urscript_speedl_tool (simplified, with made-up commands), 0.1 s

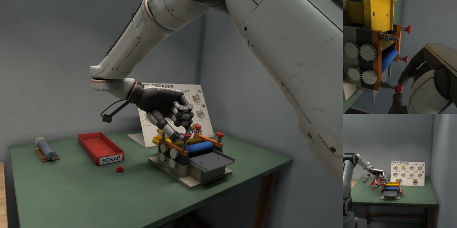R 69 195 611, 71 57 -41, 52 -3 85, 9, tips 24 44 154, 25 84 157, 9 65 89, -15 61 79, -31 60 73. Base. Camera 335, 2 20 98, 100 -8 0

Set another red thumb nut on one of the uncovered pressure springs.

speedl(in_tool([0.008, -0.003, 0.004, 0.00, 0.00, 0.00]), a=5)
rq_move(255)
set_thumb([0.000, 0.000, 0.000])
set_index([0.000, 0.000, 0.000])
set_middle([0.000, 0.000, 0.000])
set_ring([0.000, 0.000, 0.000])
set_little([0.000, 0.000, 0.000])
set_base([0.000, 0.000, 0.00])
